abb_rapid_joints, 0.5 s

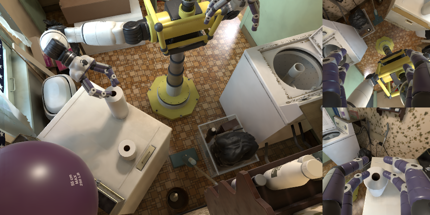R joints 108 115 -69 123 -44 73 -118, 426 -586 342, 61 61 -51, 71 -71 0, 49, tips 30 -37 235, 29 37 235, -29 36 235, -29 -37 235. L joints 164 15 -110 77 -22 110 -58, 395 84 607, 0 0 -100, -48 -87 0, 202, tips 29 117 235, 29 -117 235, -29 -117 235, -29 117 235. Torso joints 570. Camera 1101 -515 1452, -39 13 -91, 31 95 0
T_ROB_R: MoveAbsJ [107.9,114.6,-68.5,122.6,-44.4,73.0,-117.7], vmax, fine, tool0;
T_ROB_R: g_MoveTo 49.1;
T_ROB_R: Set_thumb [29.5,-37.4,234.7];
T_ROB_R: Set_index [29.5,37.2,234.9];
T_ROB_R: Set_middle [-29.5,36.5,234.9];
T_ROB_R: Set_ring [-29.5,-37.1,235.1];
T_ROB_L: MoveAbsJ [163.5,15.1,-110.2,76.9,-22.1,109.9,-57.8], vmax, fine, tool0;
T_ROB_L: g_MoveTo 201.7;
T_ROB_L: Set_thumb [29.5,116.8,234.6];
T_ROB_L: Set_index [29.5,-116.7,234.6];
T_ROB_L: Set_middle [-29.5,-116.7,234.6];
T_ROB_L: Set_ring [-29.5,116.8,234.5];
Set_torso [570.0];

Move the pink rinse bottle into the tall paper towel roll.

T_ROB_R: MoveAbsJ [110.4,115.1,-62.5,115.5,-41.1,83.7,-117.8], vmax, fine, tool0;
T_ROB_R: g_MoveTo 48.3;
T_ROB_R: Set_index [29.5,37.5,234.9];
T_ROB_R: Set_middle [-29.5,36.6,234.8];
T_ROB_R: Set_ring [-29.5,-37.3,235.0];
T_ROB_L: MoveAbsJ [163.5,15.2,-110.3,77.1,-22.1,109.8,-57.8], vmax, fine, tool0;
Set_torso [570.9];
